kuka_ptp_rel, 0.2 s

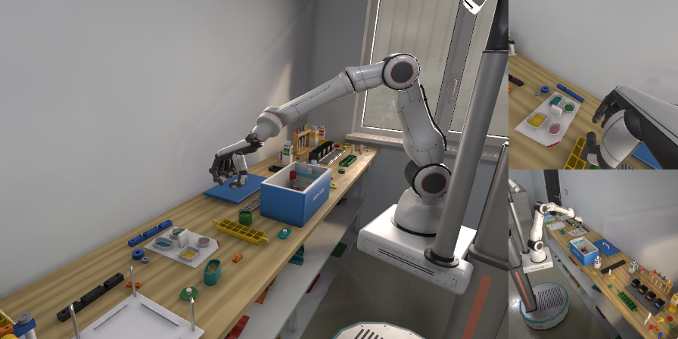R joints -34 18 102 -15 24 24, 605 400 201, -3 18 -98, 96 27 2, 10, tips 25 44 155, 25 89 157, 9 62 105, -14 57 94, -30 55 84. Torso joints 568. Base. Camera -205 1085 666, 65 -67 -35, -71 -70 2

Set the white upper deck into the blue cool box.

GRIP(34.7)
SET_thumb({thumb_x -0.5, thumb_y -21.7, thumb_z 16.2})
SET_index({index_x 0.4, index_y 25.5, index_z 17.5})
SET_middle({middle_x -1.4, middle_y 8.7, middle_z 32.9})
